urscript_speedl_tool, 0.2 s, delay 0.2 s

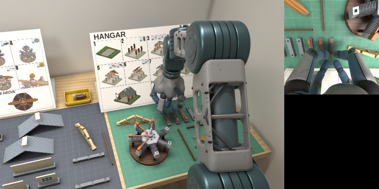R 120 642 621, 0 100 -1, -88 0 48, 23, tips 0 -21 158, 21 0 157, 0 21 158, -21 0 157. Base. Camera 688, 3 68 73, 100 -5 0

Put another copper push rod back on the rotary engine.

speedl(in_tool([0.000, 0.000, 0.025, 0.00, 0.00, 0.00]), a=5)
rq_move(220)
set_thumb([0.000, 0.000, 0.000])
set_index([0.000, 0.000, 0.000])
set_middle([0.000, 0.000, 0.000])
set_ring([0.000, 0.000, 0.000])
set_base([0.000, 0.000, 0.00])
